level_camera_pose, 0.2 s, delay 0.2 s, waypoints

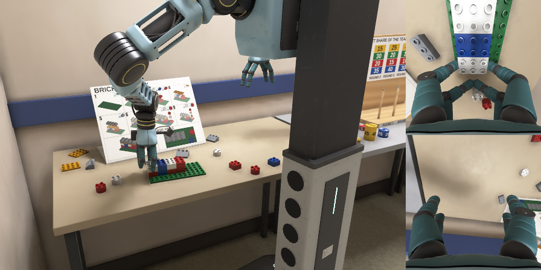R 222 254 1306, 0 100 0, -84 0 -55, 112, tips 19 -66 131, 19 66 131, -19 66 131, -19 -66 131. L -199 464 970, -8 100 -2, 31 0 -95, 42, tips 18 28 130, 19 -30 131, -19 -5 125, -19 6 125. Base. Camera 510, -1 35 94, 100 2 0
R555563577500600500416500445112t500500500i500500500m500500500r500500500 L450616493492600498531500405042t500500500i500500500m500500500r500500500 B500500500

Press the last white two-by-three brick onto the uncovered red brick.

L450615492492600497531500405063t500513500i500487500m500476504r500523504
